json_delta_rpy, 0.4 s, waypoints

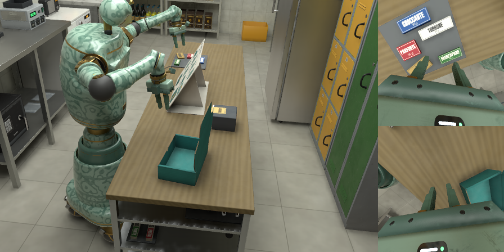R 417 -254 145, 17 0 -99, 92 -35 16, 26. L 358 650 124, 21 -11 -97, -58 -82 -3, 58. Base. Camera 665 -1565 858, -9 85 -52, 99 12 4

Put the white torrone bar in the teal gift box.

{"right": {"position": {"x": 0.1, "y": -0.2, "z": -0.1}}, "left": {"position": {"x": 74.9, "y": -21.4, "z": -39.7}, "rotation": {"roll": -1.1, "pitch": 0.5, "yaw": -43.1}}, "base": {"forward": 0.2, "left": 0.2, "turn_left": 0.0}}
